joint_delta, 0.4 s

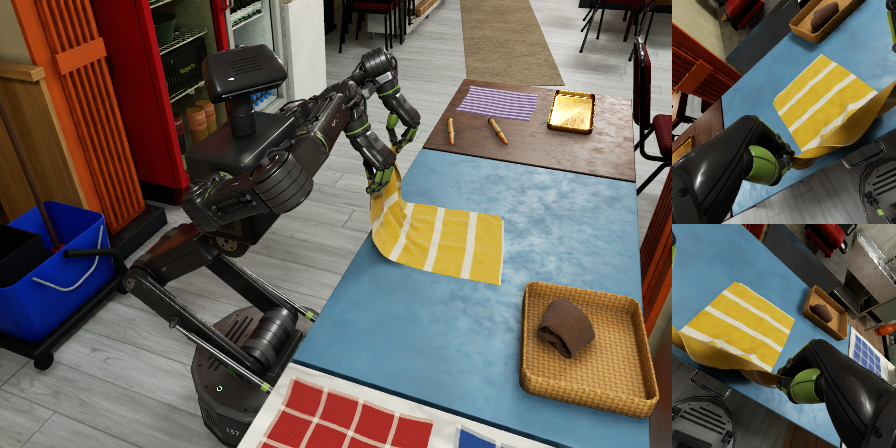R joints 123 21 -82 109 99 -98 90, 365 -11 995, -18 1 -98, 98 -1 -18, 0, tips 14 47 123, 22 52 126, 4 50 127, -12 47 122, -27 49 109. L joints 118 55 -75 122 99 -103 68, 361 199 991, -19 0 -98, -98 -1 19, 0, tips 15 -42 123, 23 -53 127, 5 -42 123, -13 -47 122, -28 -49 109. Torso joints 231. Base. Camera 712 -1062 1661, -32 75 -58, 93 37 -3

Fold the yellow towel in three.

R417506466506504533492500t507537475i495472486m502484490r500500500l500501500 L423507454503498531496500t507464478i495530485m500507495r500500500l500499500 B500500500
